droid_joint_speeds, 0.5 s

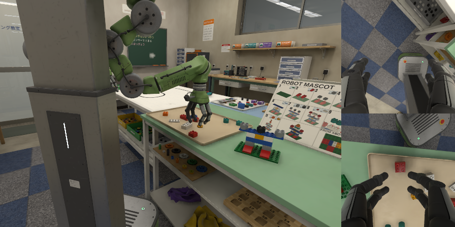R joints 63 -56 70 97 123 143 4, 187 -408 80, -1 -1 -100, 54 84 -1, 42, tips 18 -29 146, 18 29 146, -18 29 146, -18 -29 146. L joints 6 -45 93 69 71 -160 155, 396 231 157, 0 0 -100, 0 -100 0, 126, tips 18 74 147, 18 -74 147, -18 -74 147, -18 74 147. Torso joints 659. Base. Camera -630 -495 369, 92 25 -30, 27 -96 1

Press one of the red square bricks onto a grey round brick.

[-0.02, 0.00, -0.05, 0.04, 0.03, -0.03, 0.04, 0.67, 0.000, 0.000, 0.000, 0.000, 0.000, 0.000, 0.000, 0.000, 0.000, 0.000, 0.000, 0.000, 0.00, 0.00, 0.00, 0.00, 0.00, 0.00, 0.00, 0.00, 0.000, 0.000, 0.000, 0.000, 0.000, 0.000, 0.000, 0.000, 0.000, 0.000, 0.000, 0.000, 0.000, 0.000, 0.000, 0.000]
